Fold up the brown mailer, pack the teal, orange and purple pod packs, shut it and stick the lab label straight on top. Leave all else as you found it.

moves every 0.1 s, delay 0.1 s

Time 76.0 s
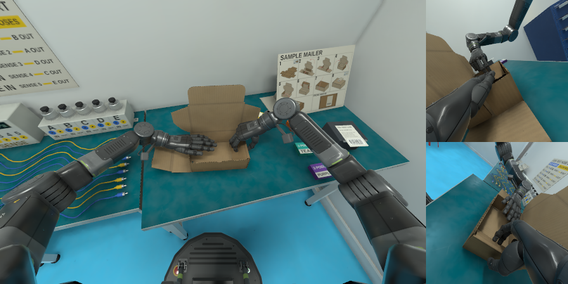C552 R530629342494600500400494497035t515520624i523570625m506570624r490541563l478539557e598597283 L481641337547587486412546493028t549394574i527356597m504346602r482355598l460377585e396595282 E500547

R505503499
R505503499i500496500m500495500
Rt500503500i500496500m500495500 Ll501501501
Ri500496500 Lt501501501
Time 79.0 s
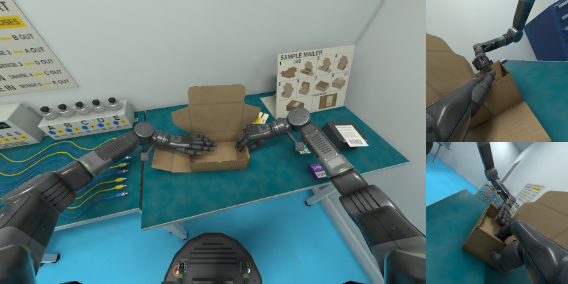C552 R532630342468595499405468496013t516532623i523560626m507561625r490543557l478541552e599602277 L481641337547587487412546493028t550394574i527356597m504346602r482355598l461379586e396595282 E500547

R497503499500500481500t501514496i498489496m498488494e501485513 Lt499500501
R498504499501500480500t501514496i499491497m498489495r500500499 Ll499499500
R498504499501500480500t501514496i499492497m499491496
R499505500501500481500i499493498
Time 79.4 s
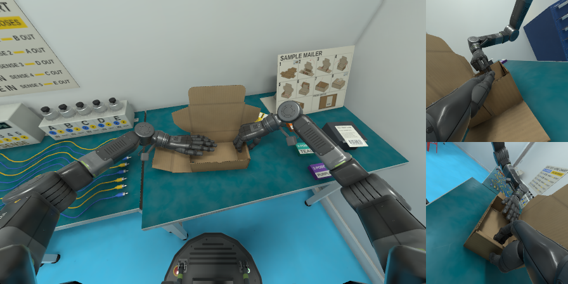C552 R531631342492600500400492496014t515530624i524559625m506559624r490543556l478541551e599597283 L481641337547587487412546493027t549394574i527356597m504346602r482355598l459377586e397595282 E500547

R501505500500500487500t501516495m500493497 Ll500499499
Ri499495499m500493498
Ll500498498
Rm499494499l500501499 Ll501500500
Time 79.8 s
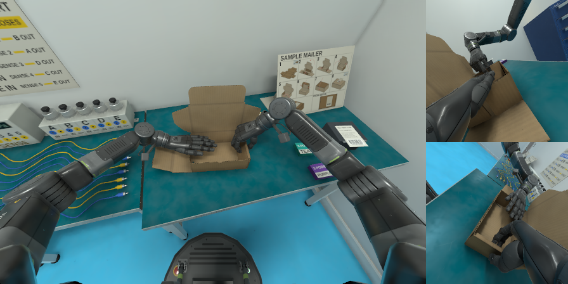C552 R531630342502600500400502496015t516529624i524559625m507559624r490543556l478541551e597595285 L481641337547587487412546493027t549394574i527356597m504346602r482355598l459376584e397595282 E500547

Rt501516495
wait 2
Rt502528489i498488495m500487495r500500501l501499501 Lt501500501l500499499
Rt504539480i497482492m499481491
Rt505540480i497482492 Lt501501501
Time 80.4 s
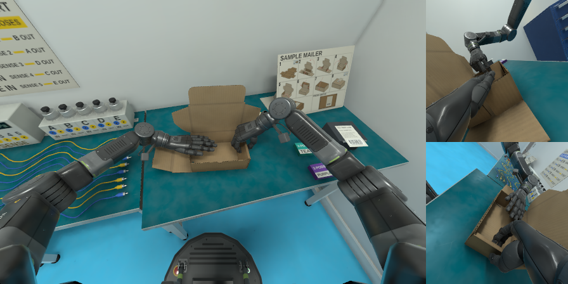C552 R531631342502600500400502496014t516530624i524558624m507560624r490543557l478541551e597595285 L481641337547587487412546493027t550394575i527356597m504346602r482355598l460376584e397595282 E500547

Rr500500499 Ll499500499
R504505499500500503500 Lt500501500l499500500
R505505499499500509500t504539479 Lt505502500
R506505499499500513500 Lt506502500l500501502
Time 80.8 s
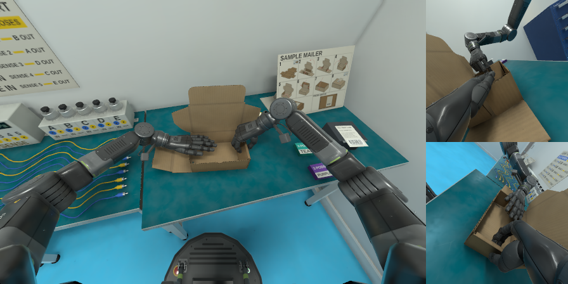C552 R531631342496600500400497496013t516531624i525558625m508560625r490543556l478541551e598596284 L481641337547587487412546493028t549395575i527356597m504346602r482355598l459375583e397595282 E500547

R506505499499500515500 Ll500501501
R505505499499500516500t503537481i495480491m497480489l500501499 Ll501501501
R505506499499500516500 Lt502501500
R504506499499500516500 Ll500501500
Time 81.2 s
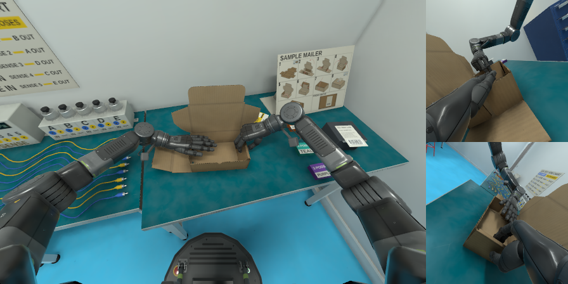C552 R532631342476597499403476496011t515534622i524560625m506561625r490543556l478542551e600600279 L481641337547587487412546493029t553395574i527356597m504346602r482355598l460376584e397595282 E500547

R504506500499500517500t505534483i496478490m499478488 Lt501500500l500501501
R502505500499500513500 Lt501500500l500501501
R500505500500500507500 Lt499500500
L500506497t497499500l500501501
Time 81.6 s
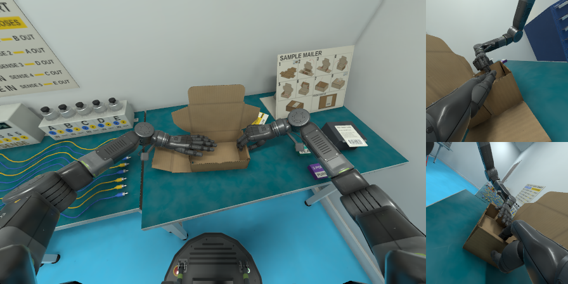C552 R532631342460592499408460496008t515536621i517558624m506559625r490543557l478542550e599603276 L481641337547587486412546493028t553395574i527356597m504346602r482355598l460378585e396595282 E500547

Lt499500500
hold
Ll500501501
Rt504531484
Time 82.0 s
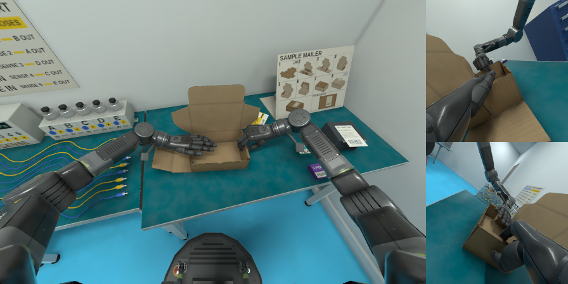C552 R532631342460592499409460495007t515536621i518557624m506558625r490543557l478542550e599604276 L481641337547587486412546493028t550394574i527356597m504346602r482355598l460378586e396595282 E500547

hold
Lt500501501
R499505500499501499500
R498505500499501493500
R497504500499501487500 Lt501500501
R496504500499500483500 Lt503501501l500499500
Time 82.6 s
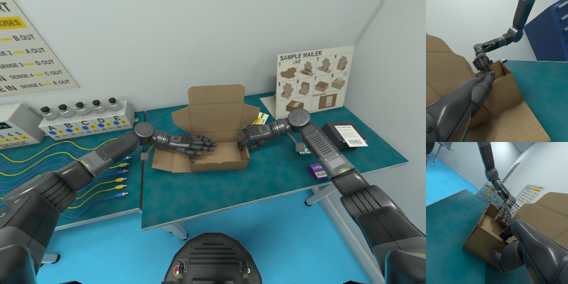C552 R532631342465594500406465496006t515536621i518557624m506558625r490543556l478542550e599602277 L481641337547587486411546493028t549395574i527356597m504346602r482355598l460379587e396595282 E500547

R496504500500500482500 Lt501500501
R496504500500500481500 Lt501501500l500498498
R497503500500501483500t503532484i502483492 Ll501501501
R498503500499501489500t503534483i502483493m498483491 Ll501502502
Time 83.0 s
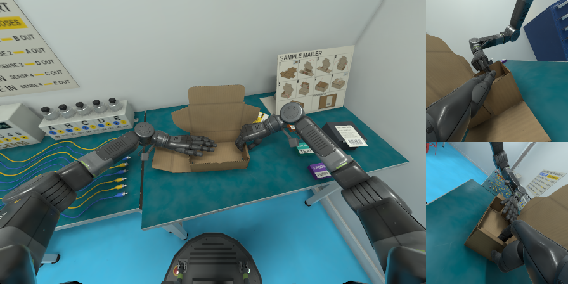C552 R532631342488599500401488495003t515536621i518553623m506554623r490543555l478542550e599598282 L481641337547587487412546493028t550395574i527356597m504346602r482355598l460377586e396595282 E500547

Lt499499500l500498498
R500502500500500499500 Ll499496495
Rt503535482i500485493m497482490 Ll499496494
Lt502501500l499498496
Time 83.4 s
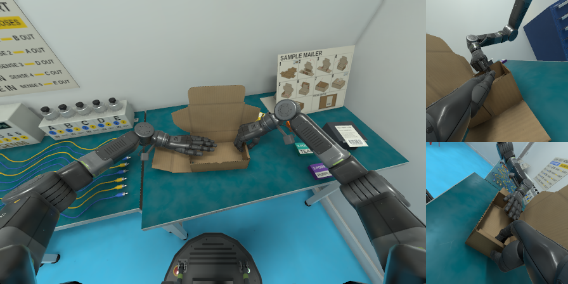C552 R532631343494600500400494496003t515536622i521553624m508554623r490543556l478542550e599597283 L481641337547588487411546493027t550394574i527356597m504346602r482355598l461377586e396595282 E500547

Rt502535482i498486494 Lt501501500
Ri495490496 Lt502502501l499498496
Ll499498496
Ri495488495 Lt503501501l499498496
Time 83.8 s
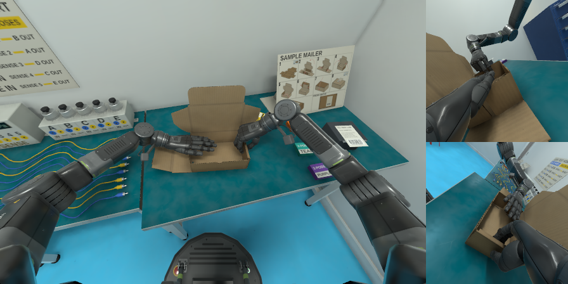C552 R532631342494600500400494496003t515536622i525554624m507554623r490543556l478542550e599597283 L481641337547588487412546493027t548394574i527356597m504346602r482355598l460377586e396595282 E500547

Rt503535482i496486494 Ll499499496
R500504499t502527488i497489495m498485492 Ll499499495
R500505500t501520492i499493497m499489494 Lt502501500l500500497
R500506499t500516494i499495498m498491496 Lt504502500l499497494
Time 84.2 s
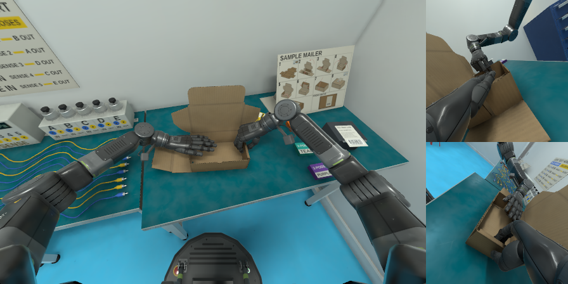C552 R532631342494600500400494496003t514535622i524554624m508554623r490543556l478542550e599597283 L481641337547587487412546493028t550394575i527356597m504346602r482355598l460377582e396595282 E500547

R500507499t499513496i499497499m497492497 Ll500499499
R500509499500500498500t499511497i499498499m498493497 Lt503501500
R500511500500500495500t499509497i500499499m500495498 Ll500501503
R499513500500500492500t500509498i500499500m500496499 Lt501500500l500501502
